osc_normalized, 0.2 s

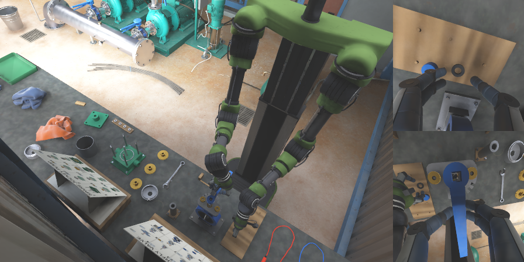R 532 1 1074, -2 -15 -99, 3 -99 15, 16, tips 0 -16 144, 12 18 146, -12 17 146. L 550 159 860, 0 0 -100, 98 22 0, 44, tips 0 31 145, 12 -30 147, -12 -30 147. Base. Camera 1039 209 2207, -51 -35 -79, -61 79 3

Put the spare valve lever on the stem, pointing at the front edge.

[0.002, 0.001, -0.052, 0.000, 0.000, 0.000, 0.98, 0.000, 0.000, 0.000, 0.000, 0.000, 0.000, 0.000, 0.000, 0.000, 0.002, -0.001, -0.096, 0.000, 0.000, 0.000, 0.30, 0.000, 0.000, 0.000, 0.000, 0.000, 0.000, 0.000, 0.000, 0.000, 0.000, 0.000, 0.000]
